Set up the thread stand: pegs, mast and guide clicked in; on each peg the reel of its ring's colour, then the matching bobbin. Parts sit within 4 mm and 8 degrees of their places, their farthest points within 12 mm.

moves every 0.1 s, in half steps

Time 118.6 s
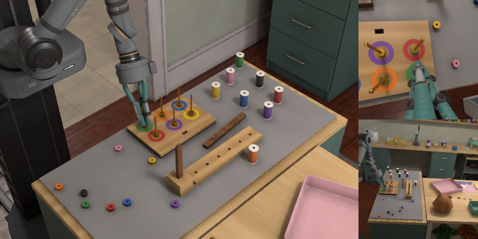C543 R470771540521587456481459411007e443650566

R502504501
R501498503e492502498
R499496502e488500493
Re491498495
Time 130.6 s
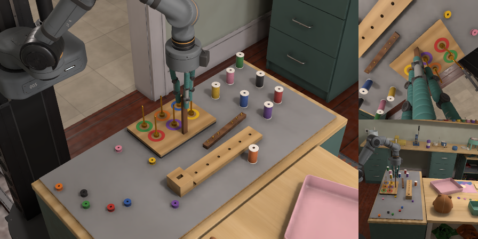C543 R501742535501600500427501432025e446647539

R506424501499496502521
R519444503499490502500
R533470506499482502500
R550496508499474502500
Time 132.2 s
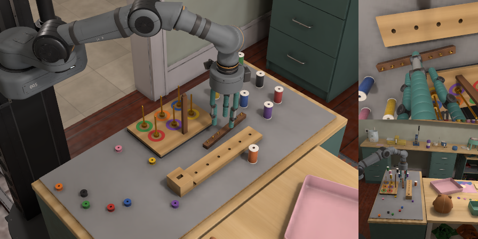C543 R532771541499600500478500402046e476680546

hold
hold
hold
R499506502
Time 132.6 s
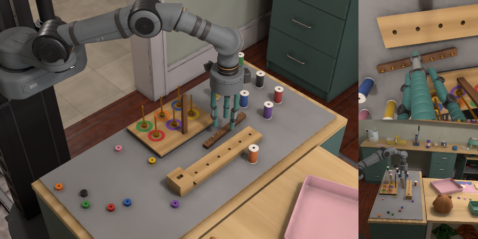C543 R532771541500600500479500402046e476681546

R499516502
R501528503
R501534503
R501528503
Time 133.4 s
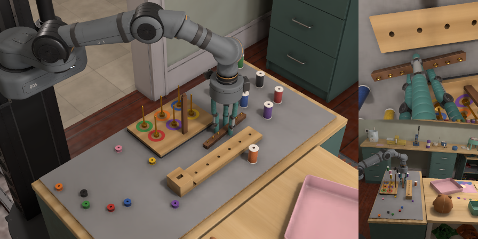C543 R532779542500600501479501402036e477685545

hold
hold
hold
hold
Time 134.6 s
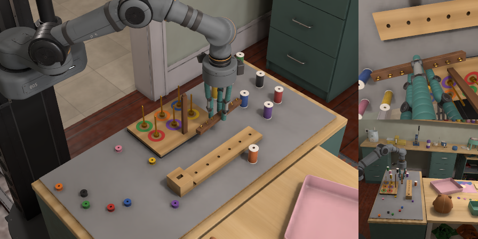C543 R527763541501600500477500403030e469670544

R463410494501504503500
R463410494
R460410495501502503500
R451418494499504502500
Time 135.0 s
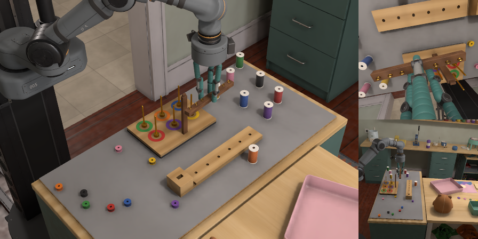C543 R518741539501600501475501403030e459657542

R439428490499506502500
R432448487501506503500
R434470488501506503500
R450486492
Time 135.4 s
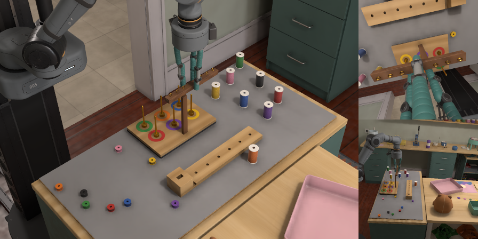C543 R506729537501600500471500404030e446646540

R469494495501502503500
R487498500
R496500500
hold
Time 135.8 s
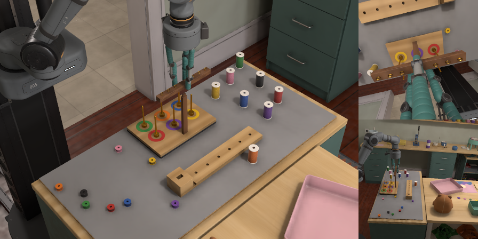C543 R500728536500600501470500405030e442644540

hold
R500510500498500499500
R500522500
R500528500499500497500
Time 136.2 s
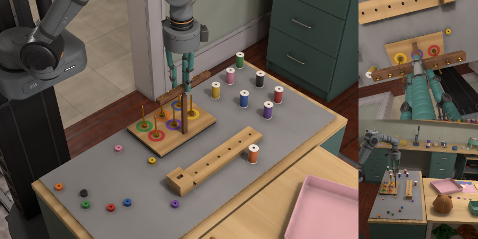C543 R500731536500600500470500405030e442644540

R501530498499502497500
R498526499
R500520500
R500520500
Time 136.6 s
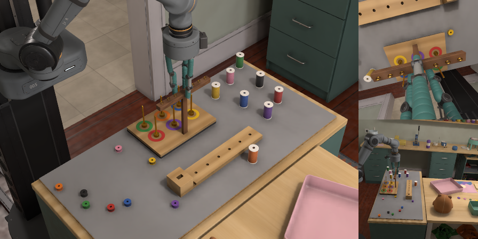C543 R500736536501600499469500405030e443645539

R500524500
R500528500
R501534498
R501534498
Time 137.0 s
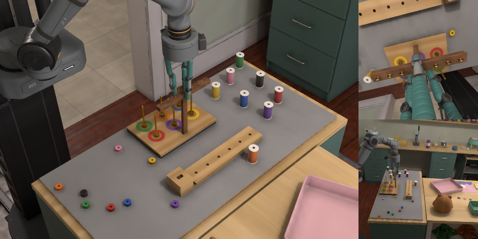C543 R500738536503600499469500405031e443645539

hold
hold
hold
R501516498
R501510498
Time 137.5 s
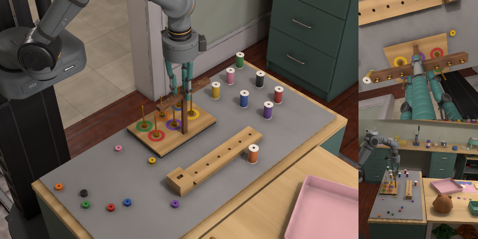C543 R500739536502600499469500405030e443646539

R501502498
R501498498
R501496498
hold
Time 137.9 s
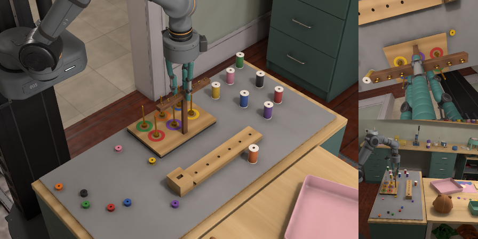C543 R500739536501600500469500405030e443646539

hold
R500496500498498499513
hold
hold
hold
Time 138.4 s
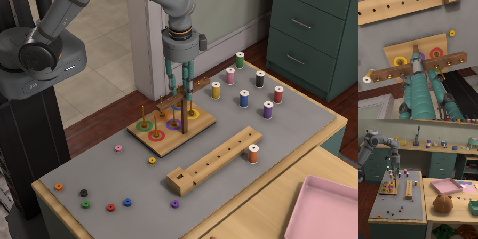C543 R500738536502600499470500405041e443645539

hold
hold
hold
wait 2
R500488500
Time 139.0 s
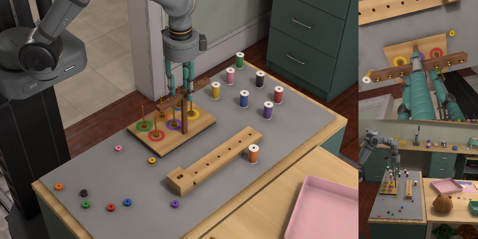C543 R500738536502600499470500405043e443645539

R500472500
R502450501
R507438504500500500503
R522450510497496496500
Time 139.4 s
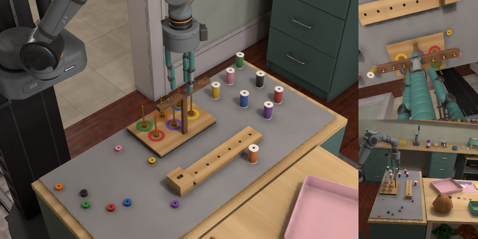C543 R500730536502600499470500405043e441643540

R542472520495490493500
R565496532492486489500
R584512542491480484500
R593518547490478481500
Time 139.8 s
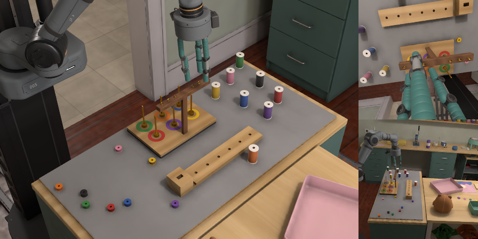C543 R513726543511599495480497402046e447646546

R595518548491478479500
R595524546491478479500
R594532545491478479500
R591542546491478479500
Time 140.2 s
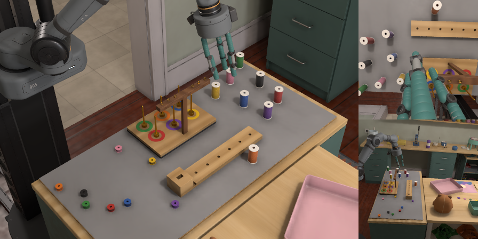C543 R534731553525596490495491400046e457653554

R587548544491480479500
R586552543491480479500
R586554543491480479500
R586554543492480480500
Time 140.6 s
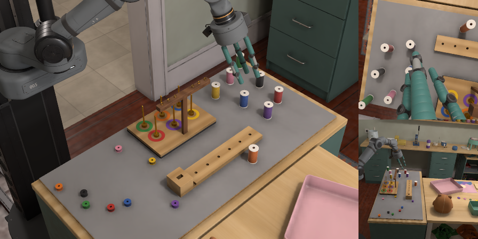C543 R553742562540591488508484402046e466663561

R586552543492478482500
R587552542490480481500e535574528
R584552542492480480500
R579548540494482481500
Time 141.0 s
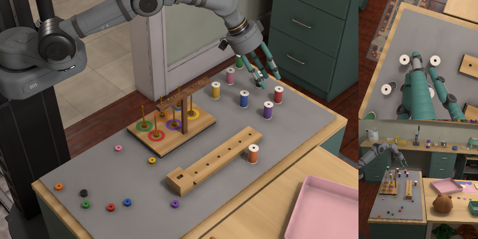C543 R569752570551585489519476405046e476679567

R571542533493484483500
R551532527493486487500
R532518517496492491500
R515506506
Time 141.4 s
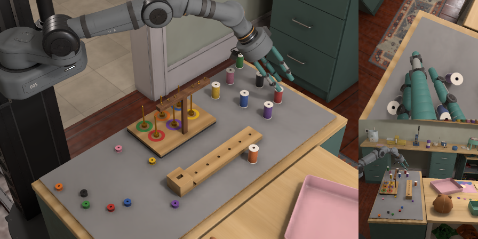C543 R582761577560579491527469409046e481690572

hold
hold
hold
R500510500
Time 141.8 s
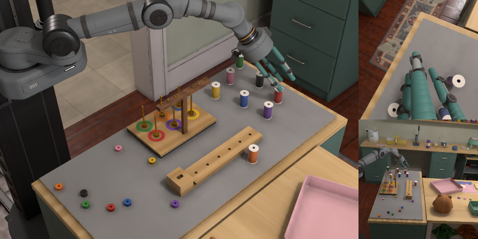C543 R583761578561579491527469409046e481691572

R498522499
R498534499500498500500
R500540500
R499534502
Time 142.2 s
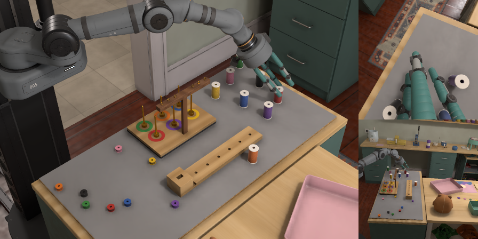C543 R582767577561579492528469409046e481694572

R499520502501500498483
R499510502
R500506500
hold
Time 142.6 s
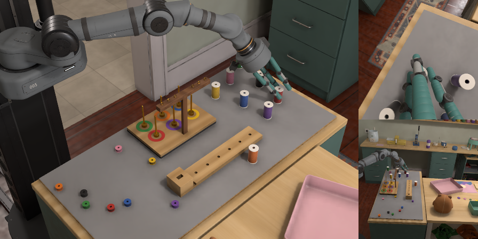C543 R582770578562578492527469409034e481696572

hold
R498490499
R493474496500504500495
R477456488500512500500
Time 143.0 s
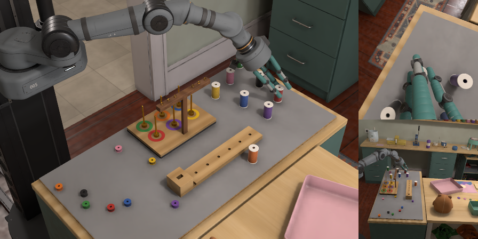C543 R582768577561578491526469409033e481694572

R457446479499520502500
R437438469499530502500
R428436464500536500500
R425436462499538502500
